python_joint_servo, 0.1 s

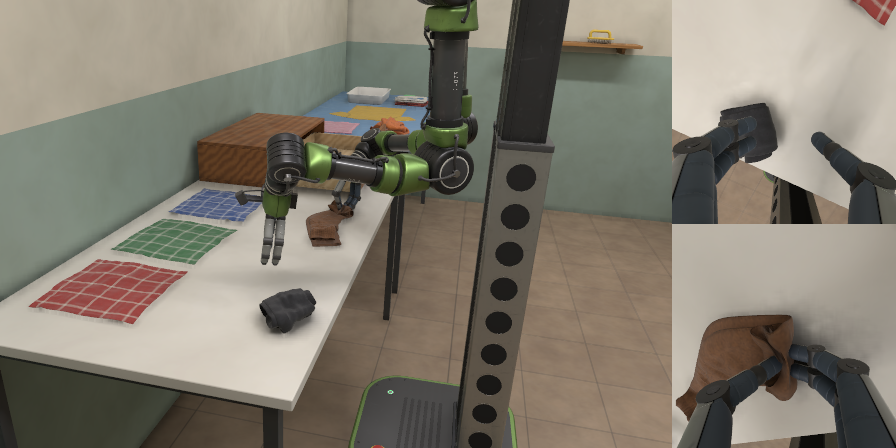R joints 42 -14 92 58 -90 76, 362 -286 22, 18 27 -95, -53 -79 -32, 6, tips 0 -10 141, 12 12 143, -12 12 144. L joints 33 -11 114 42 -101 85, 395 332 137, 13 5 -99, 36 -93 0, 59, tips 0 39 146, 12 -38 147, -12 -38 146. Torso joints 751. Base. Camera 30 1386 642, 19 -91 -37, -98 -22 3
right.servo_j([0.725, -0.242, 1.599, 1.011, -1.576, 1.319])
right.gripper.move(0.006)
right.move_thumb(0.000, -0.010, 0.141)
right.move_index(0.012, 0.012, 0.143)
right.move_middle(-0.012, 0.012, 0.144)
left.servo_j([0.568, -0.191, 1.988, 0.726, -1.760, 1.479])
left.gripper.move(0.059)
left.move_thumb(0.000, 0.039, 0.146)
left.move_index(0.012, -0.038, 0.147)
left.move_middle(-0.012, -0.038, 0.146)
torso.move(0.751)
base.move(0.000, 0.000, 0.000)

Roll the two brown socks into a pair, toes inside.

right.servo_j([0.769, -0.226, 1.546, 1.083, -1.617, 1.264])
right.gripper.move(0.000)
right.move_thumb(0.000, 0.010, 0.131)
right.move_index(0.012, -0.006, 0.136)
right.move_middle(-0.012, -0.006, 0.137)
left.gripper.move(0.060)
